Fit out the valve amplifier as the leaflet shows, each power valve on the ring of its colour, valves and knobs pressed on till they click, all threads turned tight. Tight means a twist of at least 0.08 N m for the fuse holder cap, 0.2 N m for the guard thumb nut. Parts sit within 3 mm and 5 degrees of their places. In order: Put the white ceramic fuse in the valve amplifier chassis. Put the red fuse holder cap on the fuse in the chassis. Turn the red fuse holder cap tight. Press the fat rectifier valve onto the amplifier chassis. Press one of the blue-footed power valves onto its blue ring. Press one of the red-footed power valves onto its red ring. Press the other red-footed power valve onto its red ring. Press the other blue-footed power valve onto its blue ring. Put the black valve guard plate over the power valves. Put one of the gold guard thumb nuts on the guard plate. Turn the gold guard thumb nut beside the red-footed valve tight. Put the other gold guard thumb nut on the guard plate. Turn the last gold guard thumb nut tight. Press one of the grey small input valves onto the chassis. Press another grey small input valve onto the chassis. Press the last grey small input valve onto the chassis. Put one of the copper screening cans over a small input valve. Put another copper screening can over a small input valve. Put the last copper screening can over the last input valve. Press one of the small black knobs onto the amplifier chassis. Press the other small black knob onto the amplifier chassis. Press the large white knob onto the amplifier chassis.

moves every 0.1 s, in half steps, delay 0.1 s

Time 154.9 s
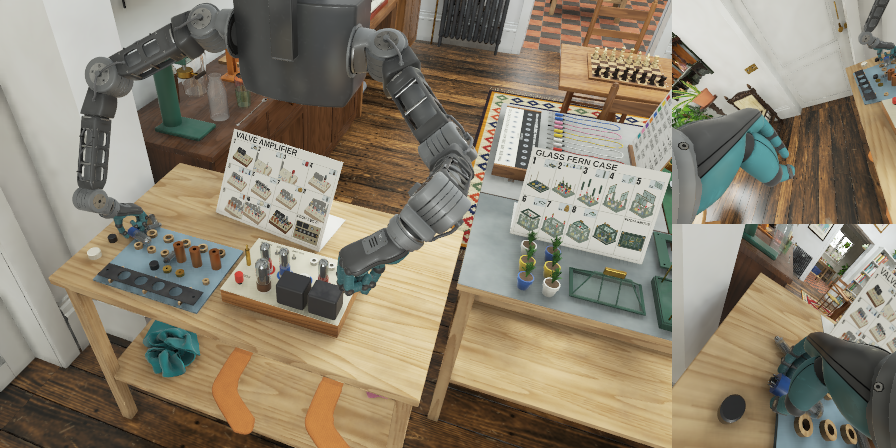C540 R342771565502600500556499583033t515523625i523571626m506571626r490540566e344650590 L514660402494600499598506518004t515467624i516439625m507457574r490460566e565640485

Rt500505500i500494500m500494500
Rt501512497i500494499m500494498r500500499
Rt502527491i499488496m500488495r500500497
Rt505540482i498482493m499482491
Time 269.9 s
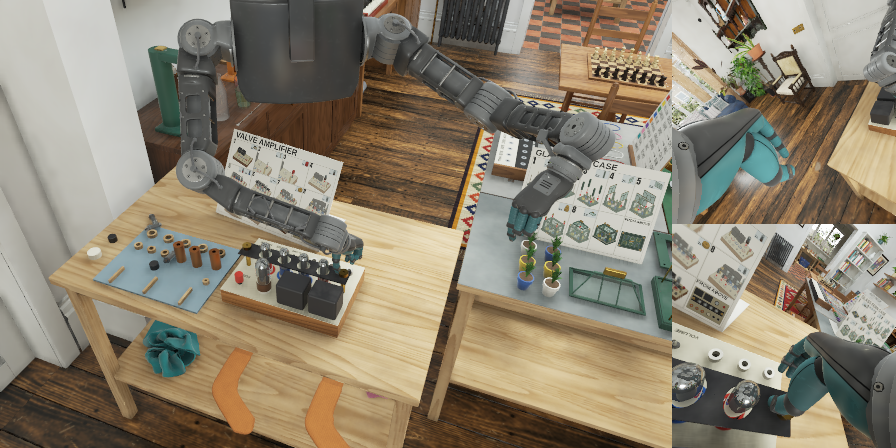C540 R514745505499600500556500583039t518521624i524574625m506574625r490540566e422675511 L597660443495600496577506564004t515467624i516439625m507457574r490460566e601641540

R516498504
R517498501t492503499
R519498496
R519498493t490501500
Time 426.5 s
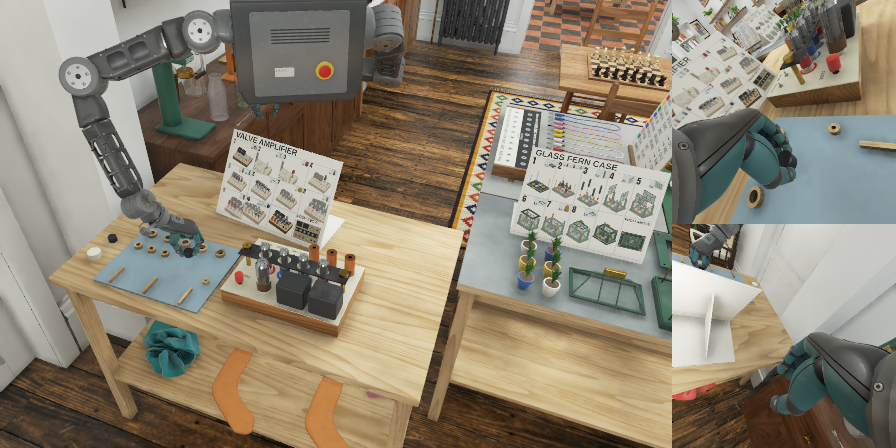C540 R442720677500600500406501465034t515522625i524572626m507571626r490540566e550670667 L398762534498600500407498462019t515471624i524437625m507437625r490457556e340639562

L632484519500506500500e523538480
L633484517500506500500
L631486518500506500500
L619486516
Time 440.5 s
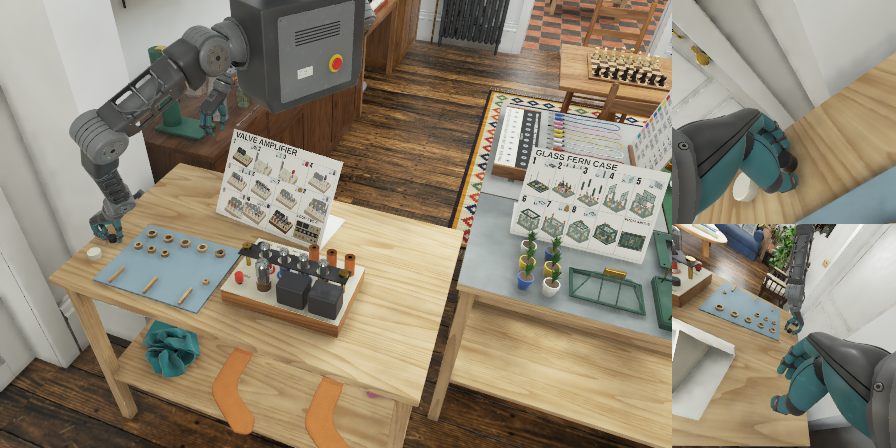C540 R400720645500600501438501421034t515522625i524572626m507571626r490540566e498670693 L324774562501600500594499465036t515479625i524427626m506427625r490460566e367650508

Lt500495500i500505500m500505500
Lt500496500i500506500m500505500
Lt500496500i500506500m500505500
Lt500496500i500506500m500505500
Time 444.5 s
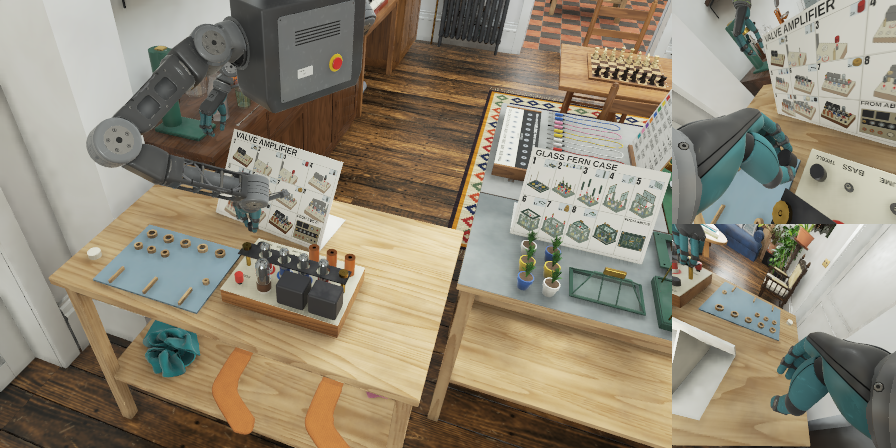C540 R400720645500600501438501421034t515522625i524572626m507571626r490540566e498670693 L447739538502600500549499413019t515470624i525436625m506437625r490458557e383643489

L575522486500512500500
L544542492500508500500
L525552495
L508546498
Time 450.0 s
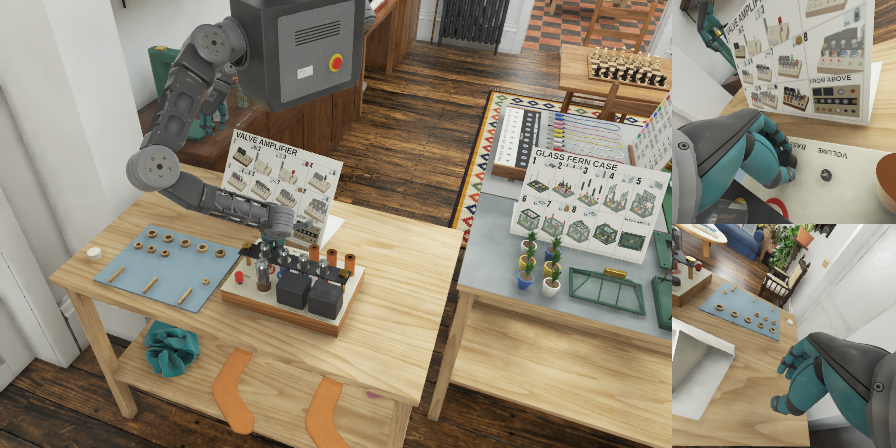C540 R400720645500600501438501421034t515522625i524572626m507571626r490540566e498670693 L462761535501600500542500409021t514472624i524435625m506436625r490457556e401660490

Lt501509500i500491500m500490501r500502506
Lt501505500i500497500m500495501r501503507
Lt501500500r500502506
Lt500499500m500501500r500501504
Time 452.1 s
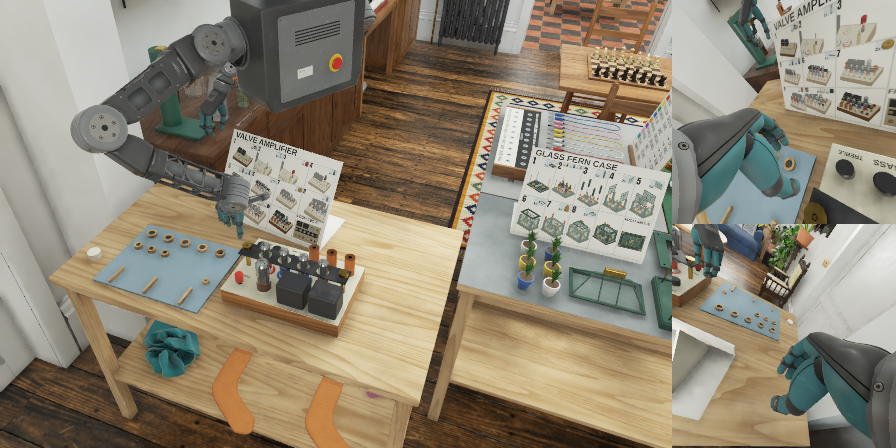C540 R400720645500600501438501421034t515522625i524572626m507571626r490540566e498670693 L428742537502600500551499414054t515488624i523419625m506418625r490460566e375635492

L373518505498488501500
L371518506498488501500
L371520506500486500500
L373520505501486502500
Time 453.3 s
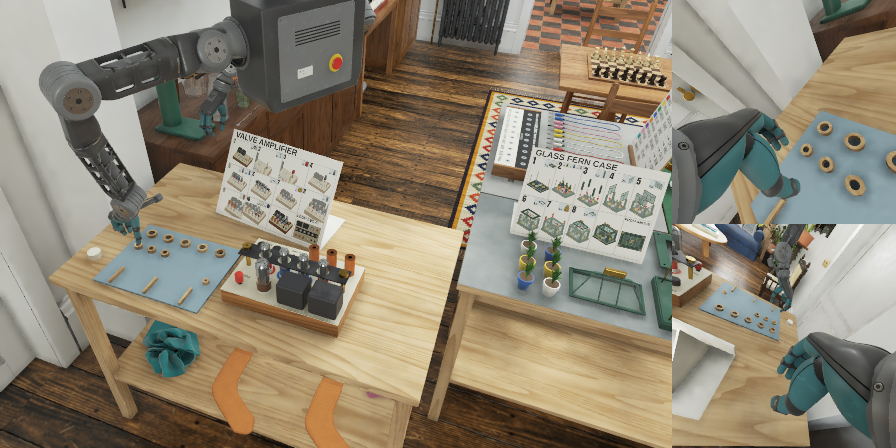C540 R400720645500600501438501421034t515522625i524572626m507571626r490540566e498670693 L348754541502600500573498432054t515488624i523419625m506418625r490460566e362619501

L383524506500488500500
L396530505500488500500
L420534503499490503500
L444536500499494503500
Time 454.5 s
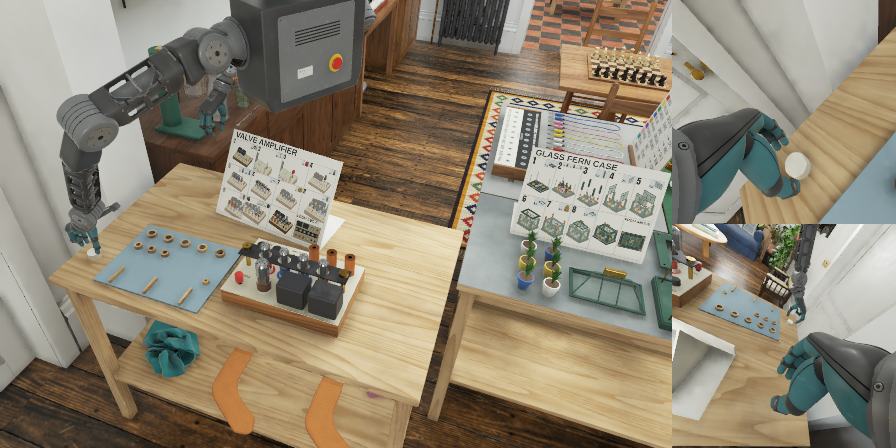C540 R400720645500600501438501421034t515522625i524572626m507571626r490540566e498670693 L316767542502600500581498442054t515488624i523419625m506418625r490460566e366638502

L503528505
L500534504
L500530504
L500520500
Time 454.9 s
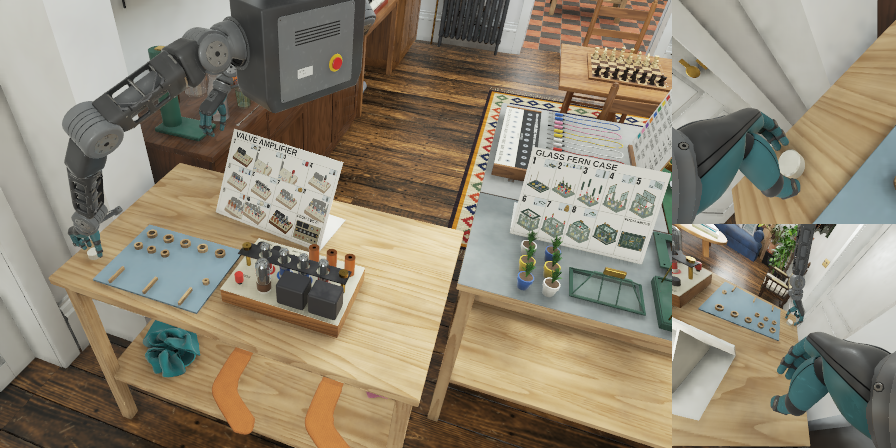C540 R400720645500600501438501421034t515522625i524572626m507571626r490540566e498670693 L316772543502600500581498442054t515488624i523419625m506418625r490460566e367644503

L499510498
hold
hold
Lt500494500i500505500m500505500
hold
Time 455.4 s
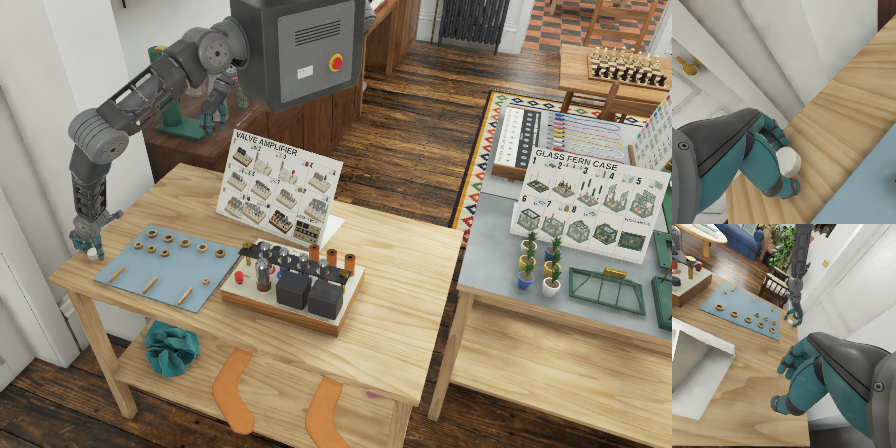C540 R400720645500600501438501421034t515522625i524572626m507571626r490540566e498670693 L316774544501600500581499442054t515488624i523419625m506419625r490460566e369647504

Li500505500m500505500
Lt500496500i500505500m500505500
Li500505500m500505500
Lt500497500i500505500m500505500
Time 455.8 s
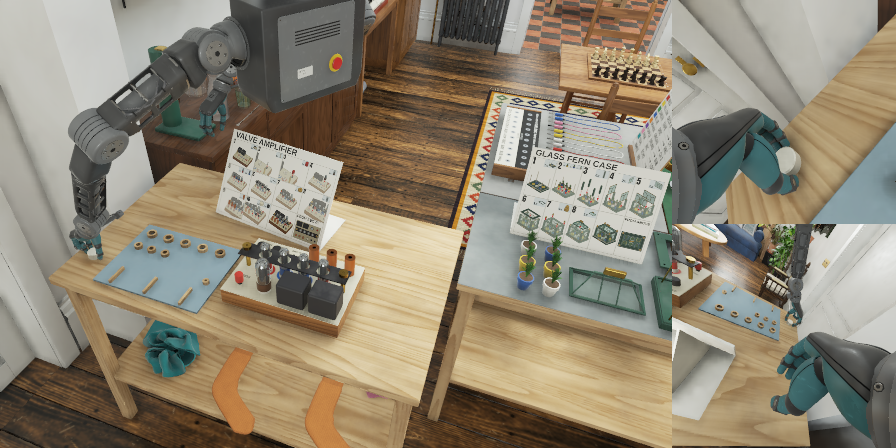C540 R400720645500600501438501421034t515522625i524572626m507571626r490540566e498670693 L316774543501600500581499442042t515481624i524425625m506425625r490460566e369647504

Lt500497500i500505500m500505500
Lt500496500i500505500m500505500
Lt500501500i500505500m500501500
Lt500496499i500502499m500502499
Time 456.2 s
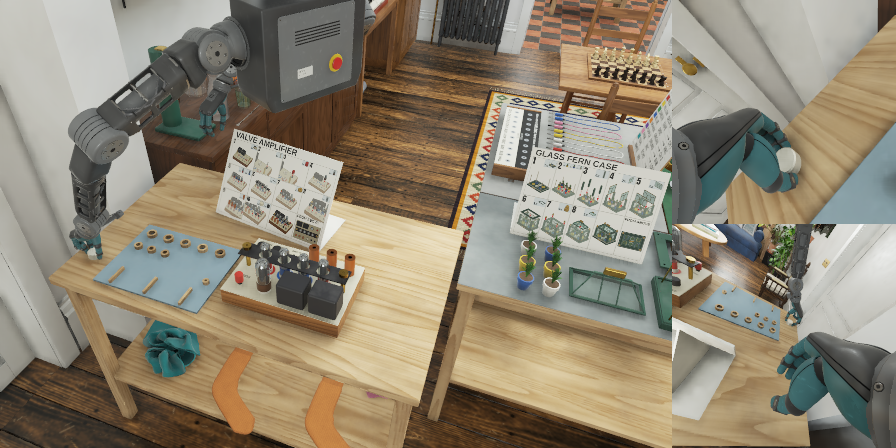C540 R400720645500600501438501421034t515522625i524572626m507571626r490540566e498670693 L316774544501600500581499442034t515479624i524430626m506430626r490460566e369647504

Lt501486498i499505499m500506498r500500498
Lt502477495i499509498m500509497r500500497
Lt502477494i499511497m499510496r500500497
Lt502477494i499513497m499513496r500500497
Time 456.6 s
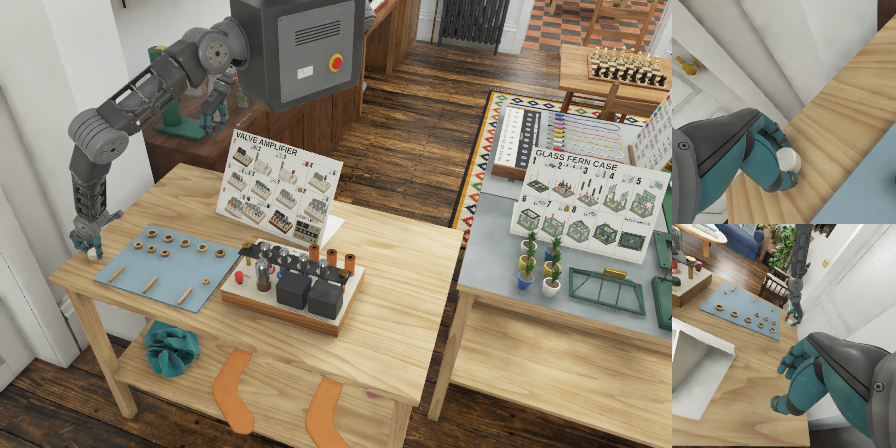C540 R400720645500600501438501421034t515522625i524572626m507571626r490540566e498670693 L316774543501600500581499442031t515477624i524431625m506431625r490460564e369647504

Lr500500497
Li498512497r500500497
Lr500499497
hold
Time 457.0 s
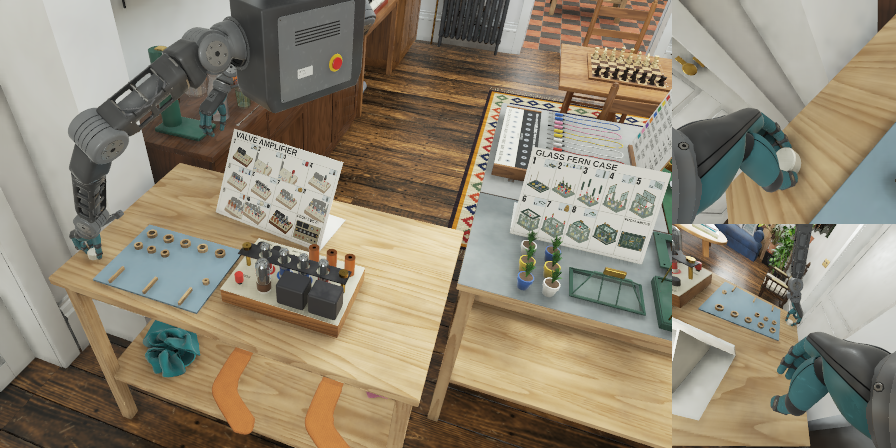C540 R400720645500600501438501421034t515522625i524572626m507571626r490540566e498670693 L316774543501600500581499442030t515477624i524432625m506432625r490460560e369647504

L500494500r500499498
L502484499
L512470500500506500500r500499498
L528462497500512500500
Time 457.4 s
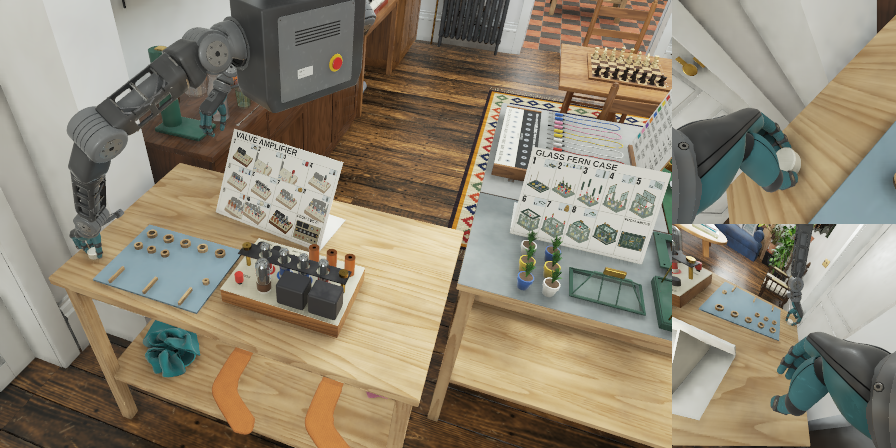C540 R400720645500600501438501421034t515522625i524572626m507571626r490540566e498670693 L316773543501600500581499442030t515477624i524432625m506432625r490459557e368646503

L555458495500522500500
L580458494502530499500
L605462493502540499500
L623464492502546499500
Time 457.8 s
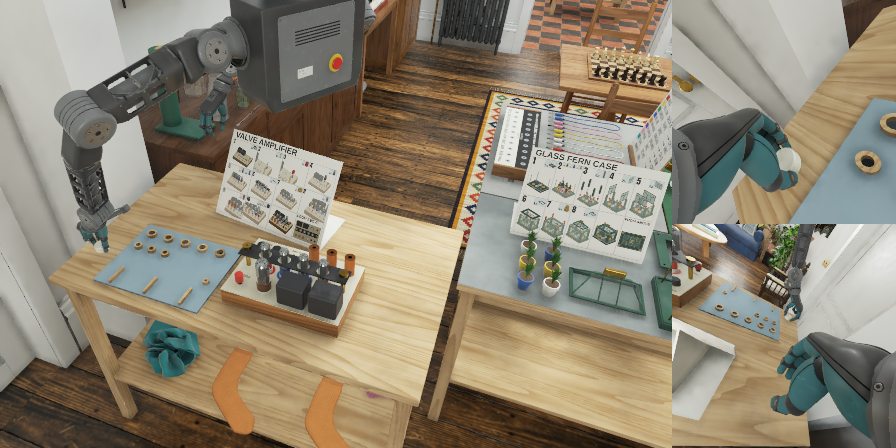C540 R400720645500600501438500421034t515522625i524572626m507571626r490540566e498670693 L327765542501600499572499431030t515477624i524432625m506432625r490458556e365633500

L632466492502548499500
L632466492502550499500
L632468492502550499500t501477493r500499500
L631468490501550497500
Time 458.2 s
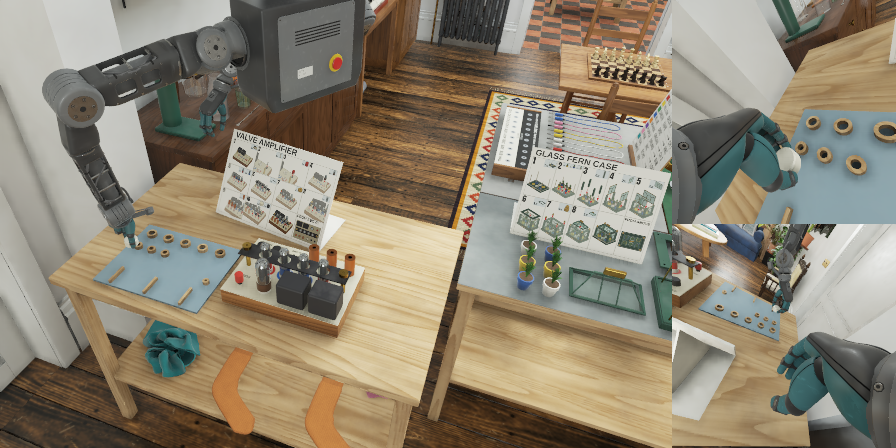C540 R400720645500600501438500421034t515522625i524572626m507571626r490540566e498670693 L353757541500600500545500411030t515477624i524432625m506432625r490458556e363622501

L633468489501550497500
L631466490502550499500
L631466490502550499500
L631468490502550499500
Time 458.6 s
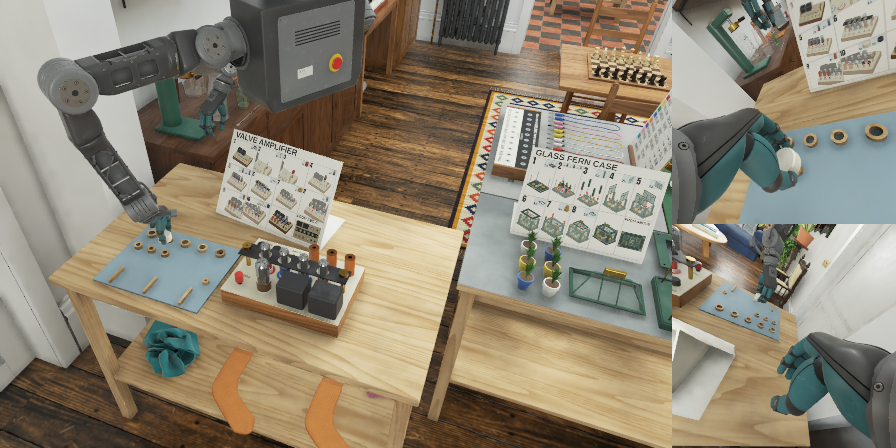C540 R400720645500600501438501421034t515522625i524572626m507571626r490540566e498670693 L381750538501600500510500401030t515477624i524432625m506432625r490457556e361616502

L631468490502550499500
L631468490501550497500
L629466491501550497500
L629466491502548499500
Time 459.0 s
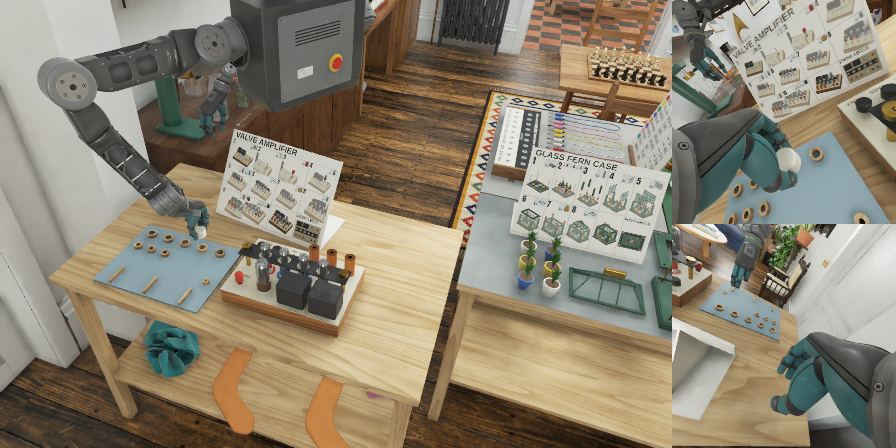C540 R400720645500600501438501421034t515522625i524572626m507571626r490540566e498670693 L408743536501600501474501403030t515477624i524432625m506432625r490457556e361615502

L630466493502548499500
L629468491500548500500
L618470491500546500500
L604472492502540499500
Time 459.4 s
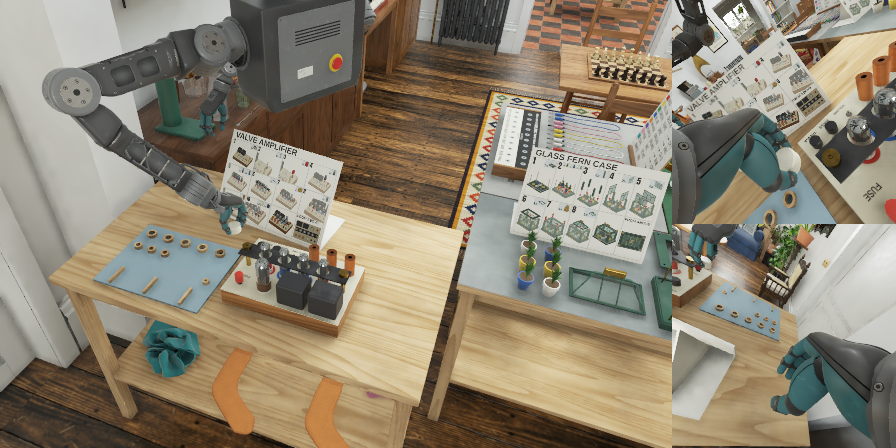C540 R400720645500600501438501421034t515522625i524572626m507571626r490540566e498670693 L435736534501600501443501418030t515477624i524432625m506432625r490457556e364619499

L595474492502538499500
L594478493500536500500
L594480493500536500500e531550482
L588492495500534500500
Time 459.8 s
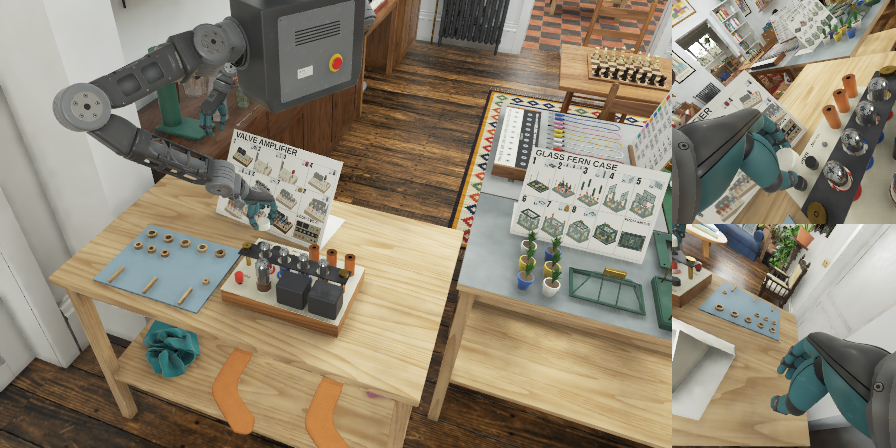C540 R400720645500600501438501421034t515522625i524572626m507571626r490540566e498670693 L456731533501600501423502436030t515477624i524432625m506432625r490457556e369627495

L579508495500532500500
L563534493499526498500
L539562495500516500500
L518578499500508500500
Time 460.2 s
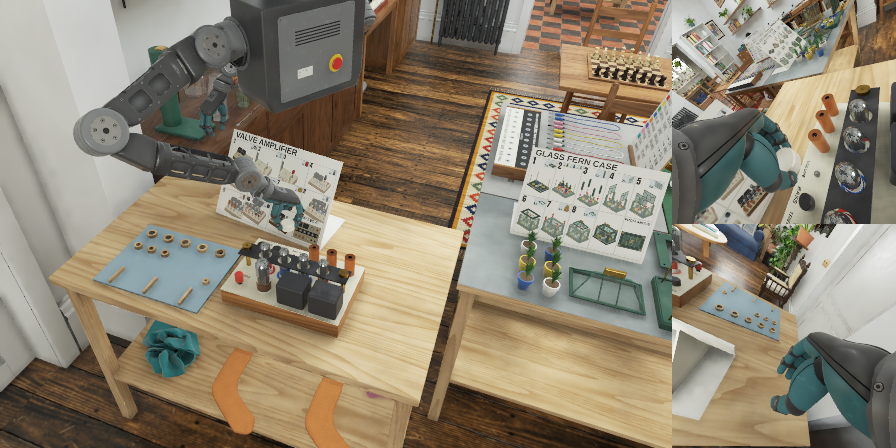C540 R400720645500600501438501421034t515522625i524572626m507571626r490540566e498670693 L473733531502600501411502455030t515477624i524432625m506432625r490457556e377640492

L506578499
L500564500
L498544501
L500524500
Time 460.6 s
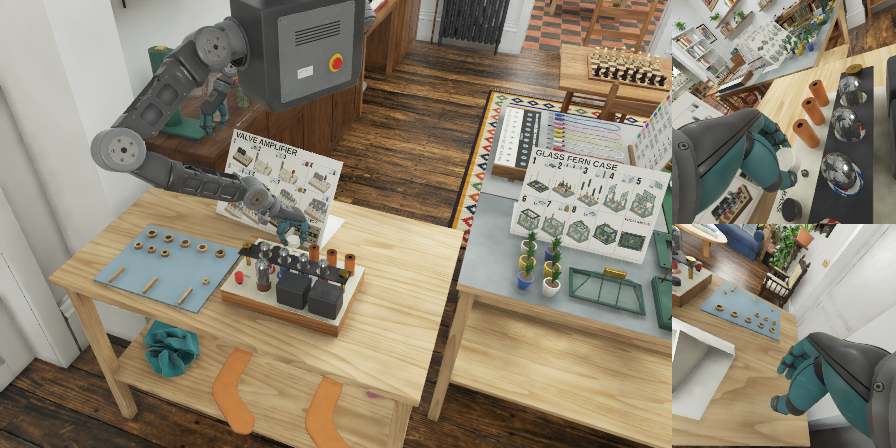C540 R400720645500600501438501421034t515522625i524572626m507571626r490540566e498670693 L475748531502600501409502458030t515477624i524432625m506432625r490457556e383651494

hold
hold
hold
L498502501t500477494
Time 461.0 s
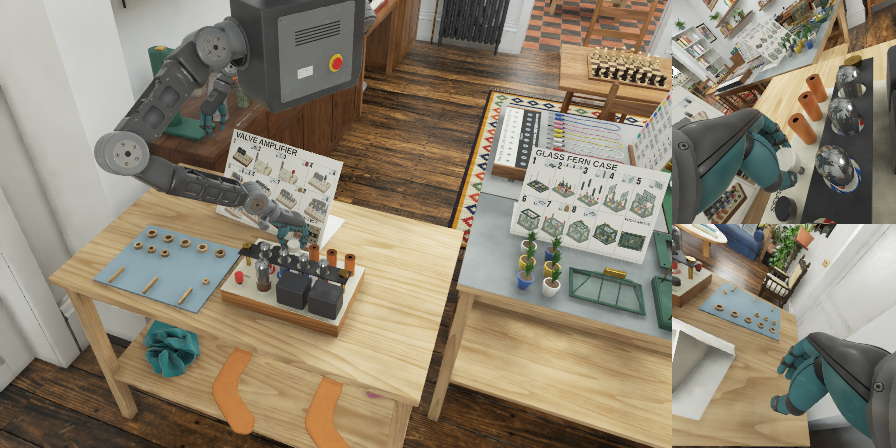C540 R400720645500600501438501421034t515522625i524572626m507571626r490540566e498670693 L475751531502600501409502458030t515477624i524432625m506432625r490457556e383652494

L498508501
L500510500
L500510500
L499510498
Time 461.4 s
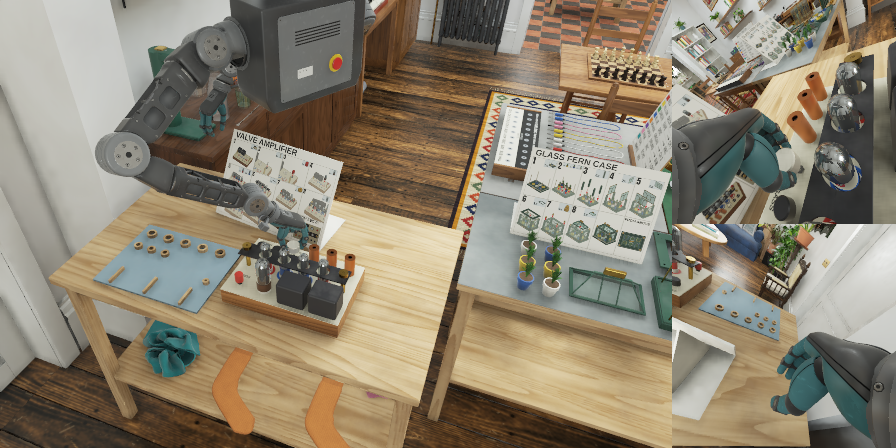C540 R400720645500600501438501421034t515522625i524572626m507571626r490540566e498670693 L475753531502600501409502458030t514477624i524432625m506432626r490457556e384653494

L497512499
L499510498
L500510500
L500510500
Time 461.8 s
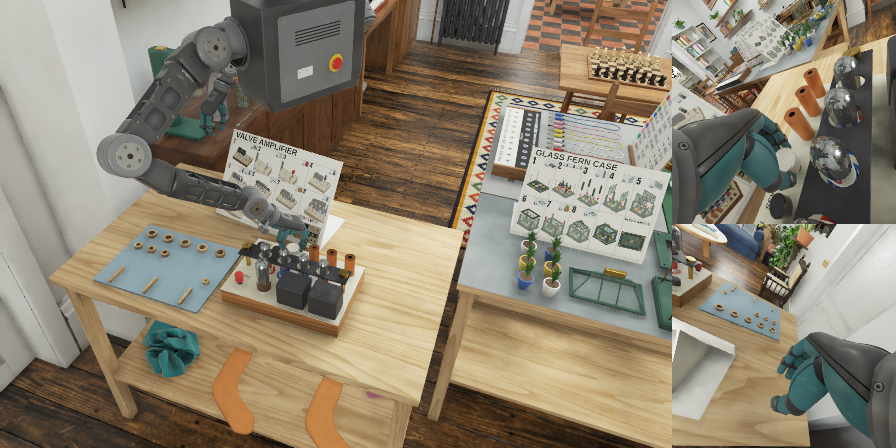C540 R400720645500600501438501421034t515522625i524572626m507571626r490540566e498670693 L475755531502600501409502458030t514477624i524432625m506432626r490457556e384654495

L500510500
L500510500
L500512500t503477494
L500512500
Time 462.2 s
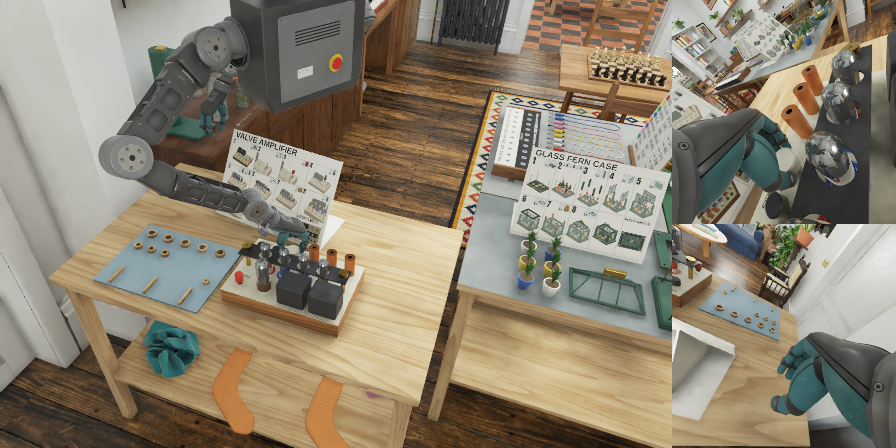C540 R400720645500600501438501421034t515522625i524572626m507571626r490540566e498670693 L475757531502600501409502458030t514477624i524432625m506432625r490457556e385655495

L500500500
hold
hold
hold
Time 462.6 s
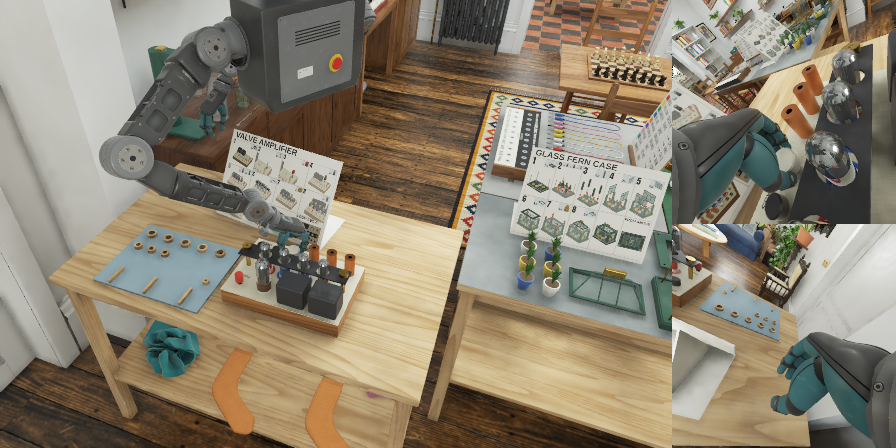C540 R400720645500600501438501421034t515522625i524572626m507571626r490540566e498670693 L475757531502600501409502458030t514478624i524433625m506432625r490457556e385656495

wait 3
L500498500
L500494500
L502492499499500498500
L501496497
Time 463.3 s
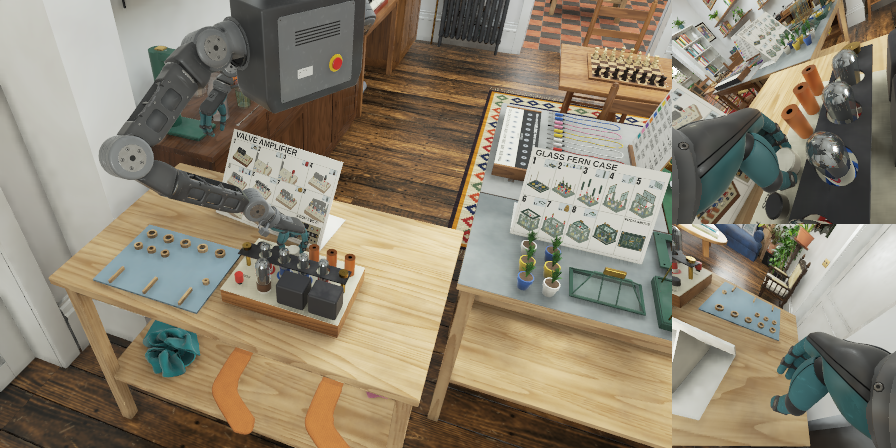C540 R400720645500600501438501421034t515522625i524572626m507571626r490540566e498670693 L475757531502600500409502458030t515478624i524432625m506432625r490457556e385655495

L501502497
L500508500
L500508500
hold
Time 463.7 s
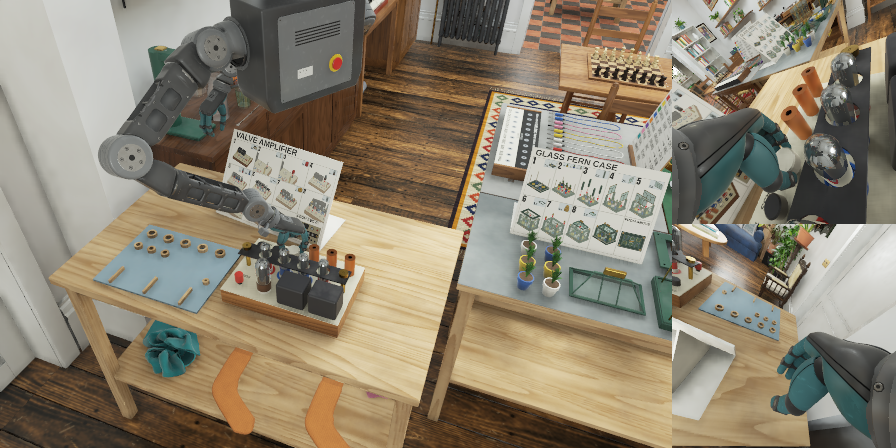C540 R400720645500600501438501421034t515522625i524572626m507571626r490540566e498670693 L475757531502600500409502458030t515478624i524432625m506432625r490457556e385655495

L500500500
L500500500
hold
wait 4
L500498500
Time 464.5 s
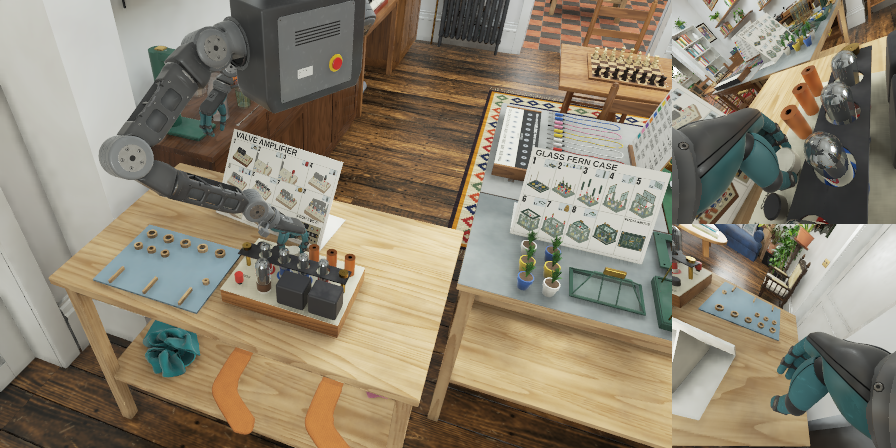C540 R400720645500600501438501421034t515522625i524572626m507571626r490540566e498670693 L475757531502600500409502458030t515477624i524432625m506432625r490457556e385656495

L500494500
L498492501
L497496502
L498502501
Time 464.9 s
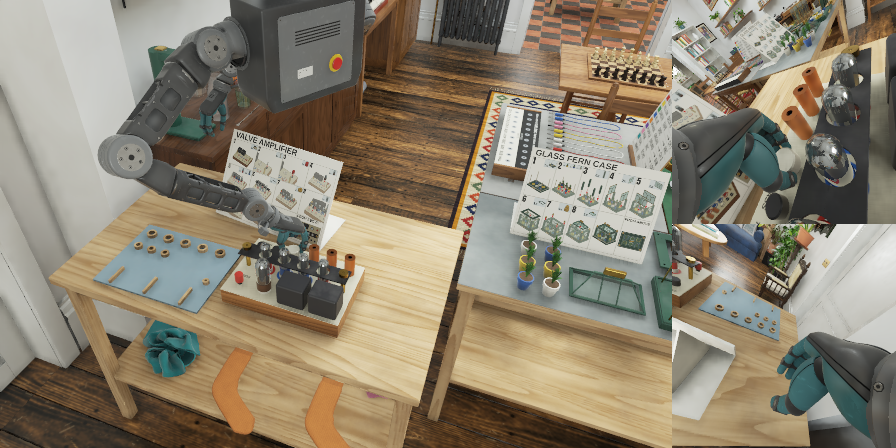C540 R400720645500600501438501421034t515522625i524572626m507571626r490540566e498670693 L475756531502600500409502458030t515478624i524432625m506432625r490457556e385655495

L501508502
L501508502
hold
L500500500
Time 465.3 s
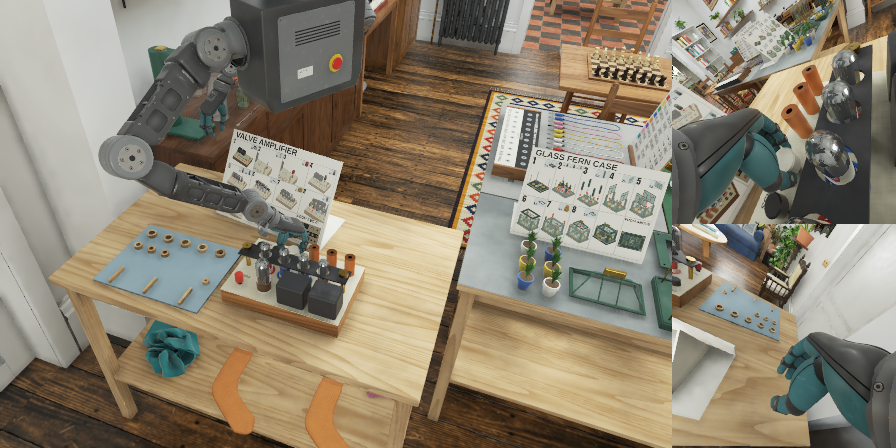C540 R400720645500600501438501421034t515522625i524572626m507571626r490540566e498670693 L475757531502600500409502458030t515478624i524432625m506432625r490457556e385656495

L500500500
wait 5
L500498500
L500494500
L502494499
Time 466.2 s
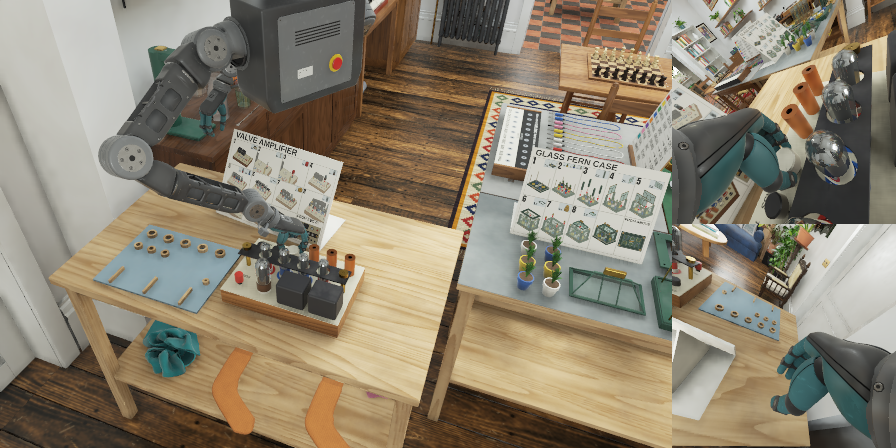C540 R400720645500600501438501421034t515522625i524572626m507571626r490540566e498670693 L475757531502600500409502458030t515478624i524432625m506432625r490457556e385656495

L504496495497500499500t503476493i498511497m501512495
L505502497
L502506499500500500500
L502506499
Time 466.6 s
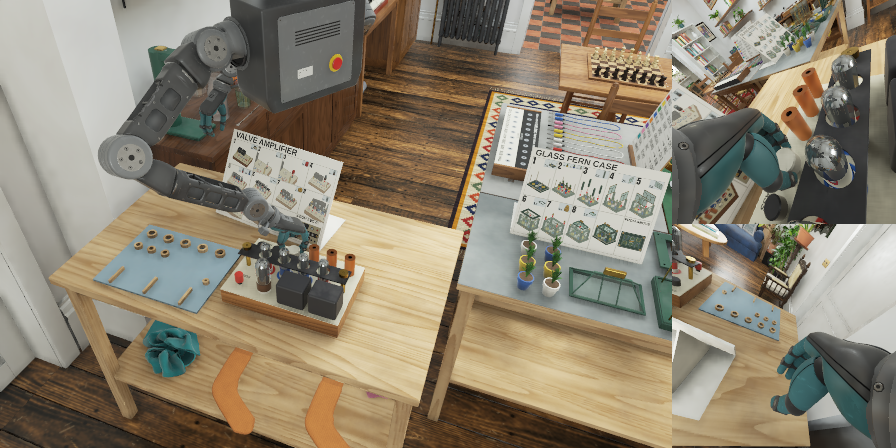C540 R400720645500600501438501421034t515522625i524572626m507571626r490540566e498670693 L475756531502600499409502458030t515478624i524432625m507432625r490457556e385655495

L502504499
L500506500
L500508500
L500510500
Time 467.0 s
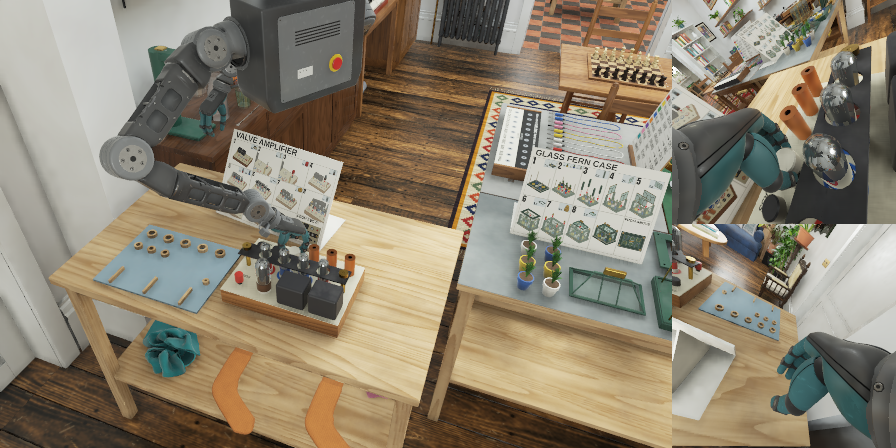C540 R400720645500600501438501421034t515522625i524572626m507571626r490540566e498670693 L476758531502600499409502458030t515478624i524432625m507432625r490457556e385656495

L500510500
L500510500
L502510499
L502510499
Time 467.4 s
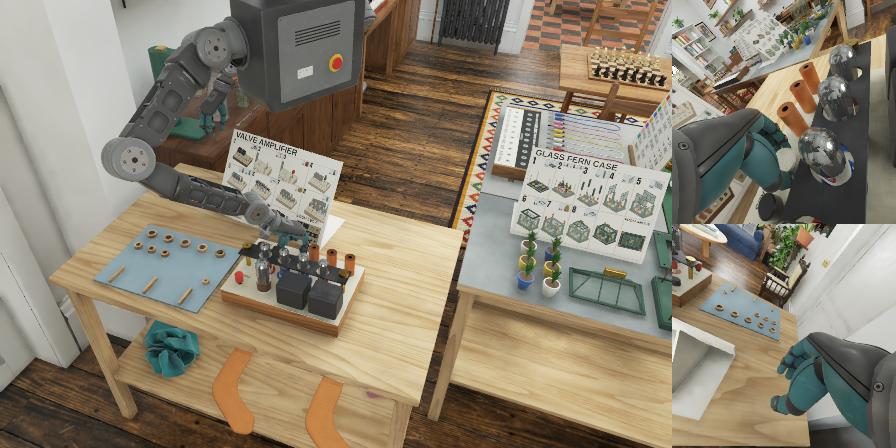C540 R400720645500600501438501421034t515522625i524572626m507571626r490540566e498670693 L476760531502600499409502458030t515478624i524432625m507432625r490457556e386657496

L500498500
Lm499511496
hold
hold
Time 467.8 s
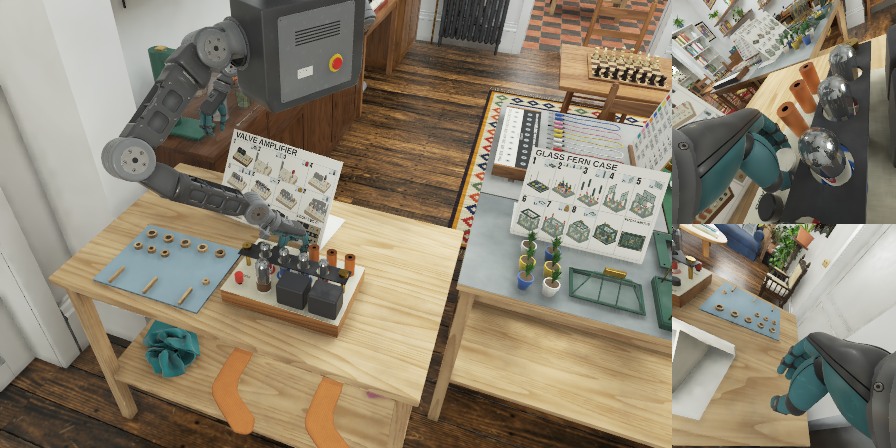C540 R400720645500600501438501421034t515522625i524572626m507571626r490540566e498670693 L476760531502600499409502458030t515478624i523432625m507432625r490457556e386657496

L500500500
hold
Lt503467488i498515495m500515494
Lt504462486i498518494m499518493
Lt504462485
